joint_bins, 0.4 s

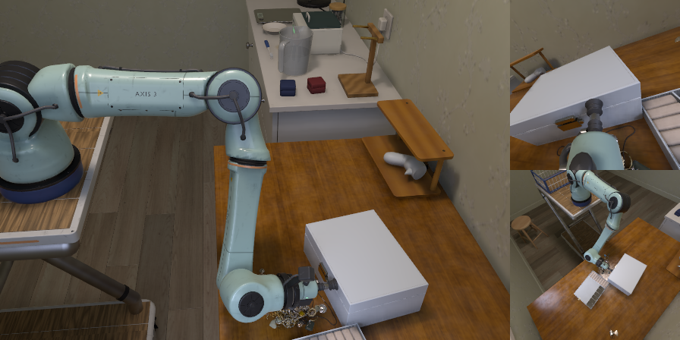R joints 1 85 -29 103 -19 -95 -146, 864 -288 70, 96 20 -19, 17 -97 -15, 0. Camera 646 -889 840, 7 79 -61, 100 -9 0

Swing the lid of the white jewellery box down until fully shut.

128 128 128 129 128 127 128 255
